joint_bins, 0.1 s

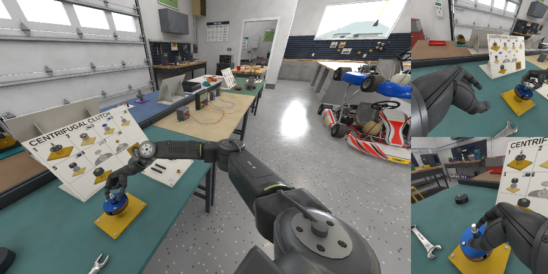R joints 73 34 -80 80 120 -47 5, 552 -7 107, -45 57 -69, 79 61 -1, 17, tips 13 18 105, 13 58 106, 6 37 57, -8 34 51, -17 32 46. L joints 66 97 -68 139 68 -31 88, 432 232 202, 20 -72 -67, -97 -26 -1, 18, tips 13 -18 105, 12 -61 106, 5 -37 62, -8 -33 55, -18 -33 50. Torso joints 653. Base. Camera 120 -58 544, 63 -56 -54, -66 -75 0

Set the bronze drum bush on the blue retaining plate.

133 130 127 127 132 124 127 86 128 128 128 128 129 128 128 128 129 128 128 129 128 128 128 128 128 128 128 128 128 128 57 128 128 128 128 128 128 128 128 128 128 128 128 128 128 128 128 128 128 128
